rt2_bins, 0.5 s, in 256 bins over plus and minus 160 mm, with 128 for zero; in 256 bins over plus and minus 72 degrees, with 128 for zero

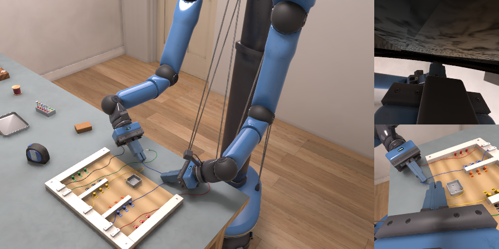R 583 48 72, 13 86 -49, 99 -14 2, 2. L 547 133 18, 39 -79 -46, 90 43 3, 0. Camera 1115 710 821, -61 -54 -58, -69 72 6

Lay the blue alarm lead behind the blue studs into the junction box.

0 161 147 117 133 129 123 255 128 128 128 128 128 128 254
